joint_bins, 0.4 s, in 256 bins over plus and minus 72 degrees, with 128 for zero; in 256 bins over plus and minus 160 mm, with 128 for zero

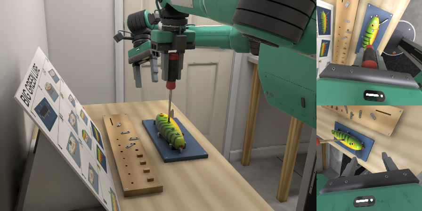R joints 75 64 -64 116 -73 81 -159, 513 -240 112, 0 49 -87, 50 -75 -43, 70. L joints 108 13 -89 101 107 -91 8, 487 -59 177, 0 0 -100, -99 -17 0, 29. Torso joints 570. Base. Camera 747 725 387, -26 -90 -34, -96 27 3

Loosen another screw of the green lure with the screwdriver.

128 128 128 128 128 128 128 161 136 127 120 128 135 135 212 43 127 128 128 128
